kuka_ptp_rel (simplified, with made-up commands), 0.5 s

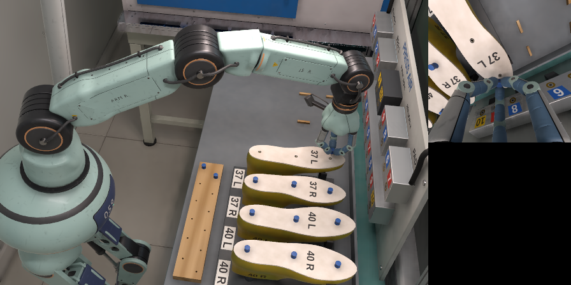R joints -15 53 48 -2 72 -14, 640 172 190, 0 0 -100, 87 50 0, 7, tips 0 -12 146, 10 5 146, -10 6 146. Torso joints 287. Base. Camera 473 -718 1137, -11 67 -74, 99 16 0

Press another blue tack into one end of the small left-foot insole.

PTP_REL {A1 0.03, A2 0.79, A3 0.80, A4 -0.01, A5 -1.59, A6 0.02}
GRIP(0.0)
SET_middle({middle_x -0.4, middle_y -1.1, middle_z -0.5})
